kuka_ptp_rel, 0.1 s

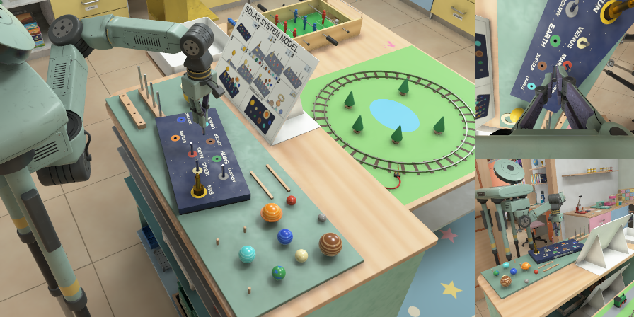R joints -59 111 73 117 63 95 23, 619 -31 159, 0 1 -100, -100 -8 0, 6. Torso joints 580. Base. Camera -17 -914 1029, 48 55 -69, 75 -66 0

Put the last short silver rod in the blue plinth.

PTP_REL {A1 1.66, A2 -0.43, A3 1.34, A4 0.43, A5 1.02, A6 -1.06, A7 -1.53}
GRIP(0.0)
